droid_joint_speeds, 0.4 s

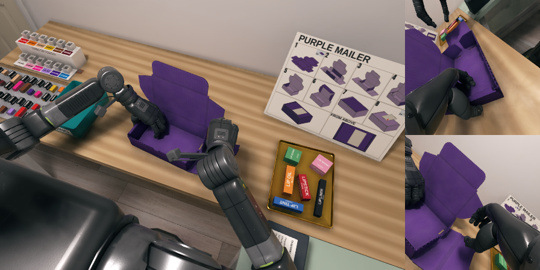R joints 10 40 -29 136 8 -69 41, 410 -162 136, 35 9 -93, 92 18 36, 34, tips 15 24 124, 21 72 125, 4 73 125, -12 73 122, -27 75 109. L joints 35 24 -39 88 67 -81 -54, 437 90 19, -1 5 -100, -1 100 5, 50, tips 15 -14 124, 23 -79 125, 4 -78 125, -12 -75 122, -27 -78 109. Torso joints 334. Base. Camera 9 -253 754, 54 18 -83, 33 -94 2

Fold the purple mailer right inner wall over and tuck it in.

[-0.71, -0.18, 0.10, 0.14, -1.20, 0.09, 0.47, 0.62, 0.000, -0.002, 0.000, 0.000, -0.003, 0.000, 0.000, 0.000, 0.000, 0.000, 0.000, 0.000, 0.000, 0.000, 0.000, -0.01, -0.02, 0.00, -0.05, -0.02, 0.04, 0.00, 0.48, -0.002, 0.004, 0.000, -0.002, -0.003, 0.000, 0.000, 0.000, 0.000, 0.000, 0.000, 0.000, 0.000, 0.000, 0.000, 0.000, 0.000, 0.000, 0.000]
